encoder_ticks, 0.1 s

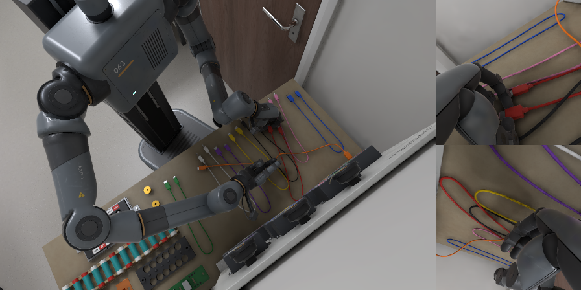R joints 60 57 -93 95 -10 19 -92, 566 17 87, 37 92 10, -19 18 -96, 25, tips 17 26 123, 25 67 125, 6 67 125, -13 40 67. L joints 0 13 -38 112 -28 -100 101, 473 156 -2, 18 -11 -98, -45 -89 1, 3, tips 16 -31 107, 25 -57 109, 6 -44 66, -13 -41 58. Torso joints 661. Base. Camera 587 -229 911, -25 23 -94, 82 56 -8
2726,2695,987,3125,1936,2266,1002,25,17,26,123,25,67,125,6,67,125,-13,40,67,2049,2195,1610,3319,1727,914,3195,3,16,-31,107,25,-57,109,6,-44,66,-13,-41,58,661,0,0,2048

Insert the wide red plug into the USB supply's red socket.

2727,2695,987,3126,1936,2266,1003,25,17,26,123,26,67,125,6,68,124,-13,40,67,2056,2203,1608,3331,1735,899,3194,0,18,-41,103,24,-46,103,6,-44,64,-13,-41,58,660,0,0,2048
